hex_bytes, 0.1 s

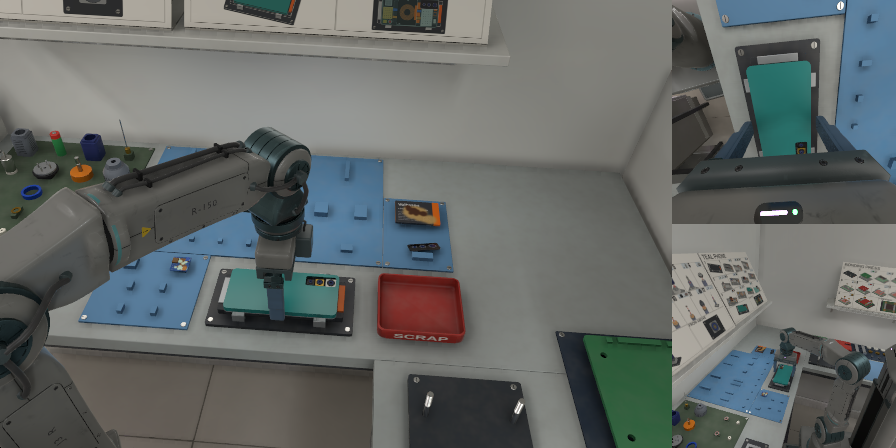R -61 632 554, 0 100 0, 7 0 100, 90. Base. Camera 666, 2 67 74, 100 -3 0

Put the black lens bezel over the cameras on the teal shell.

7D681A7DA80E8027F22E5800800800
